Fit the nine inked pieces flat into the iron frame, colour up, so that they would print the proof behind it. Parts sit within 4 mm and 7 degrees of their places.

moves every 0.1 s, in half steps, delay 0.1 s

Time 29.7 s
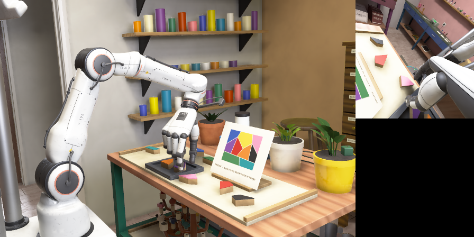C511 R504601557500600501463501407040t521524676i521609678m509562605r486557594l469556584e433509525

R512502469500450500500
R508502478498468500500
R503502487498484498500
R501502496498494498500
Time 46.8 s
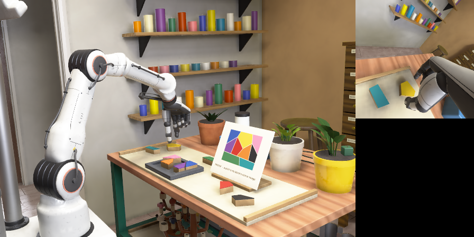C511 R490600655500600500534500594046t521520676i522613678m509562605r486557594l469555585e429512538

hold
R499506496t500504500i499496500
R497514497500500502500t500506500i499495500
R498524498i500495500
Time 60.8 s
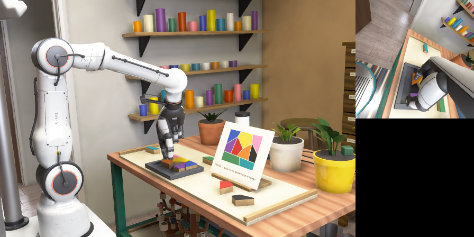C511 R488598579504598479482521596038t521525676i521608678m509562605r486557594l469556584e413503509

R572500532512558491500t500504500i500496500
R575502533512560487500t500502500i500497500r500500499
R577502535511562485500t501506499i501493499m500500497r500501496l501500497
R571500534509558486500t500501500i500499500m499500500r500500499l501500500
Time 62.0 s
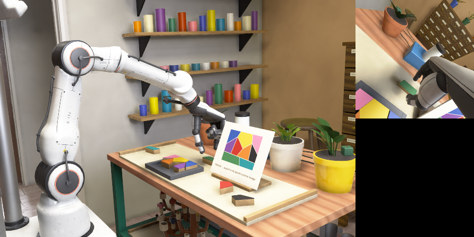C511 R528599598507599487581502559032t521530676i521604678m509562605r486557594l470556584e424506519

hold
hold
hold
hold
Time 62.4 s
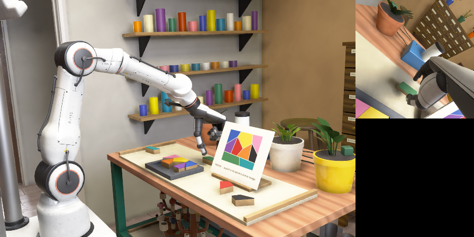C511 R529601599508599488582500557032t521530676i521604678m509562605r486557594l470556584e424506519

hold
R499506496t500504500i500494499
R499514494t500505500
R499522494i500494500
R499528496t500504500i500496500
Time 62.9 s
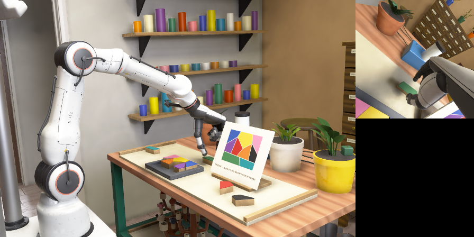C511 R529603598509599488582500557025t521534676i522599678m509562605r486557594l470556584e425506520

R500528498500502500500t500503500i500496500
R500526498t500503500i500495500
R498518500500500500500t500503500
R498512498t500503500i500495500
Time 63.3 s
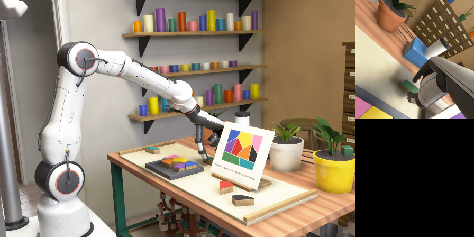C511 R529608598508599487582500557020t521537676i522594678m509562605r486557594l470556584e426506521

Rt500504500i500495500
Rt500504500i500495500
R500502498t500504500i500495500
Rt500500501i500499500
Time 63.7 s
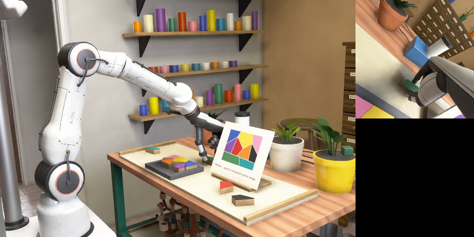C511 R529609598508599487582500557013t521541677i522589679m509562605r486557594l470556584e426506521

Rt500503499i500496498m500500499r500500499
R500500498t501507498i501492498m500500496r500501496l500500497
R497492497t501510497i501490497m500499495r500500496l501500496
R495480495m500500495r500500496
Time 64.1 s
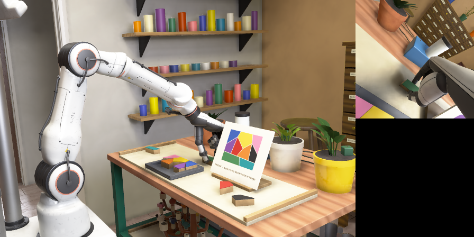C511 R529609598508599487582501557012t522541676i522588678m509562602r486557591l470556582e426506521

R479462488t500510498i501490498m500500495r500500496l501501496
R460448478m500500495r500500496
R435454465m500500496r500501496l501501497
R419472456m500500496r500501496l500501497
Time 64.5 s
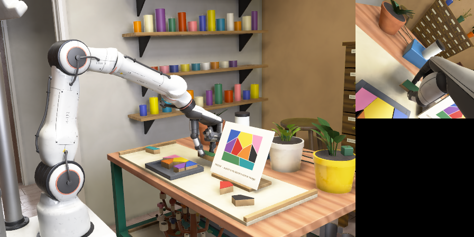C511 R521599594509599488582500557012t521541677i522587679m509562596r486557586l470557578e417504513

R409488450t501511497m500500496r500501496l500501497
R405496447498498502500
R403502447m500500496r499501497l500501497
R405502449
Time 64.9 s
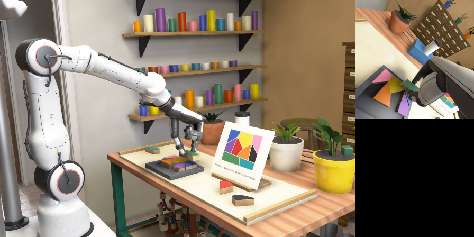C511 R500597583510599488582499558012t521542676i522587679m510562592r486558582l470558574e400504498

R417502455t501510498i502490497m500501497r499502498
R433504463
R456508477
R479512488i501491497m499501499r500502499l500501499
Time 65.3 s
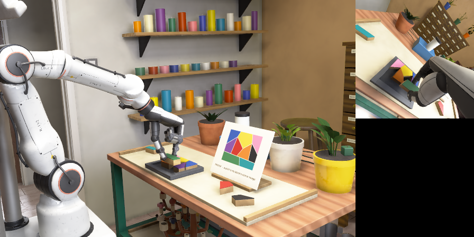C511 R486598575510599488582499558013t521541677i522587678m510563589r486560580l469559573e389507485

R493514495
R498512498
hold
R500504500
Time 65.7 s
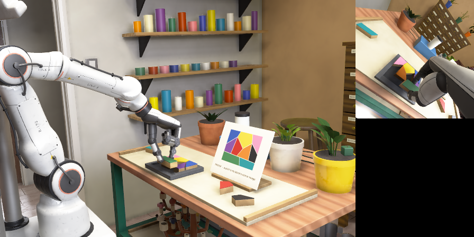C511 R485600574508599487582501558013t521542677i522587678m509564589r486561580l469560572e390507485

hold
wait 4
R502502502
hold
hold
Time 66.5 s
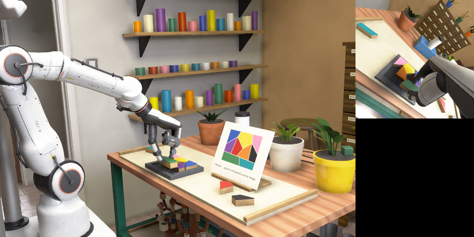C511 R485600575508599487582501558013t521542677i522587678m509564589r486561580l469560572e390507485

hold
hold
R502504500499500496500
R502506502499502494500
R500510502
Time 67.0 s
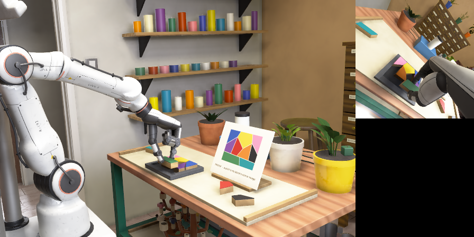C511 R485600575510599486582499557013t521542677i522587678m509564589r486561580l469560572e390507485

R500512500
R502512500
R502512502
R503512503
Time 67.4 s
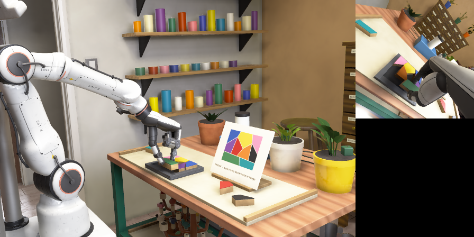C511 R486602575511598486582499557013t521542677i522587678m509564589r486561580l469560572e391507486

R503512503
R502512502
R502512500
R502512500502500498500
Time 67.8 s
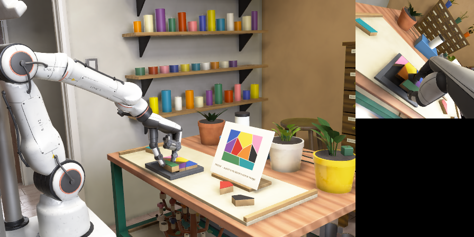C511 R486605576510598486582499557013t521542677i522587678m509564589r486561580l469560572e392506487

R500512498
R500512498
R499512496
hold
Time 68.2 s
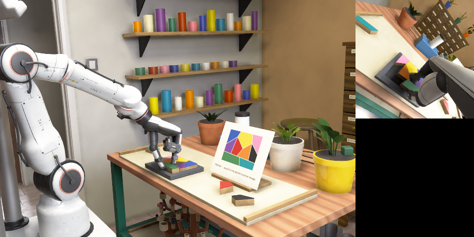C511 R486607575511598487582498557013t521542677i522587678m509564589r486561580l469560572e393506487

hold
hold
R502504500t501505499i500495499
Rt500501500i500499500
Rt500499500i500501500
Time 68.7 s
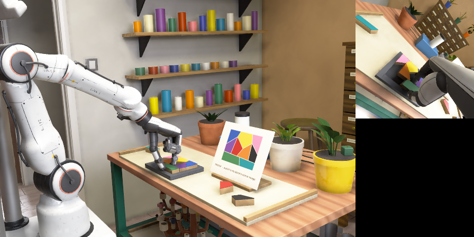C511 R486607575512598487582498557013t521541677i522588678m509564589r486561580l469560572e393506488

R500500498t500498500i500501500
R500494498t500497500i500502500
R502488498t500497500i500503500
R509480492500502502500t500493500i499510500m500499506r500497504l501498504
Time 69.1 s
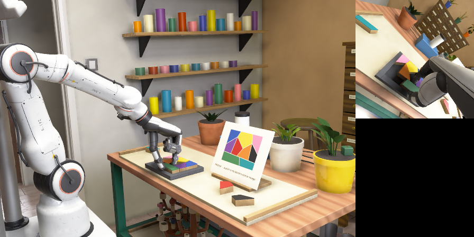C511 R486606575512598487582498557017t521539677i522590679m509564589r486561580l469560572e392506487

R519476482500506502500t500488500i499514500r500496505l500499505
R539482463503512503500t500487500i499515500m500498511r500497510l500498505
R556496447505516503500t500492500m500500507l501496505
R568502436505520503500m500500508r500499505l501497505
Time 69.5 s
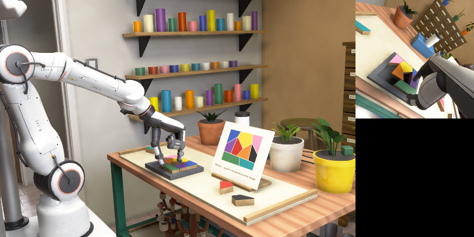C511 R492602570508599488586499552036t521526677i521606679m509562598r486557587l469558577e389506489

R575502429505524503500m500500506r500500503l501499505
R578502426505524503500m500500503r500500503l501501504
R578504424505524503500m500500502l501500503
R579502422504526501500r500500502
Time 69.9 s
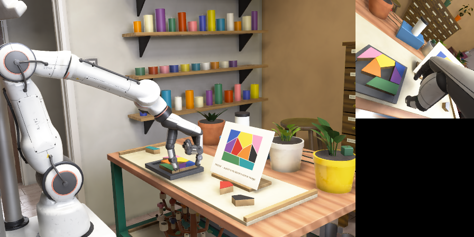C511 R508602555503600492593500537039t521524677i521608679m509562604r486557592l470556583e392505497

R578502424506526501500
R576502424506524501500m500500501
R574504427504524501500
R566504435504522499500
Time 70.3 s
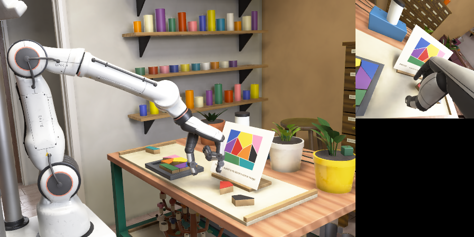C511 R524602539499600498598501519039t521524677i521608679m509562605r486557594l470555584e401503504

R552504448502518498500
R532502467500510498500
R517500482500506498500
R507502492
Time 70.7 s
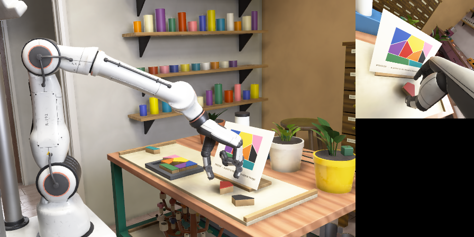C511 R534602530498600500600502508039t521525677i521608679m509562605r486557594l470555584e407503505

R502502498
hold
hold
hold
